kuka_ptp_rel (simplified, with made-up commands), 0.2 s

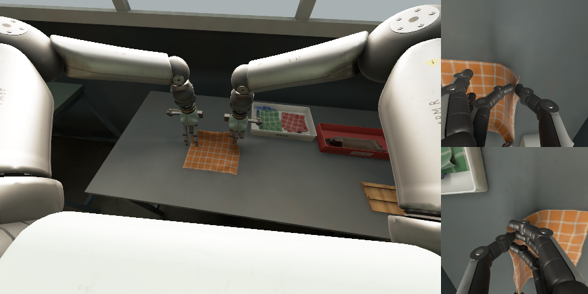R joints 108 8 -123 91 -58 9 -4, 567 -30 900, 14 0 -99, -99 5 -14, 0, tips 0 -7 145, 23 -1 145, 0 10 148, -23 -4 145. L joints 106 30 -120 98 -63 4 -25, 578 170 902, 13 -1 -99, 99 -4 13, 0, tips 0 8 145, 23 -77 145, 0 -8 147, -23 -78 145. Torso joints 728. Base. Head 5 56. Camera 127 7 1442, 55 5 -83, 9 -100 0

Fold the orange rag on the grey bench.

R: PTP_REL {A1 -2.59, A2 -2.18, A3 -1.54, A4 -7.43, A5 0.49, A6 3.46, A7 -4.22}
R: GRIP(0.2)
L: PTP_REL {A1 -2.44, A2 -3.11, A3 -0.78, A4 -7.11, A5 0.63, A6 2.47, A7 -3.28}
L: GRIP(0.4)
